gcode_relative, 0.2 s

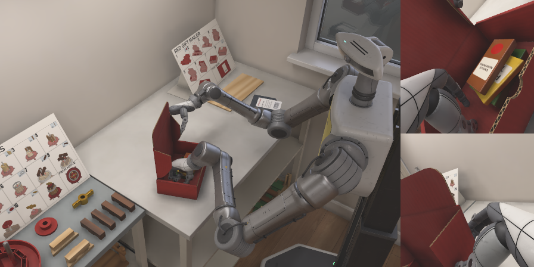R 721 -94 147, -6 82 -57, 100 8 0, 42, tips 13 17 134, 25 76 135, 7 76 135, -11 76 131. L 628 59 19, 5 17 -98, -96 27 0, 14, tips 15 -31 134, 16 -74 136, 7 -47 80, -11 -44 71. Base. Camera 188 1140 1257, 24 -73 -64, -95 -32 1

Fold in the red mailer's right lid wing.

T1 G91 G1 X-2.7 Y-2.7 Z0.6 A0.0 B0.0 C0.0 S38.9
T1 M100 (thumb) 0.5 1.3 0.2
T2 G91 G1 X-2.1 Y1.0 Z-7.1 A0.0 B0.0 C0.0 S13.5
T2 M100 (index) 0.0 1.5 0.4
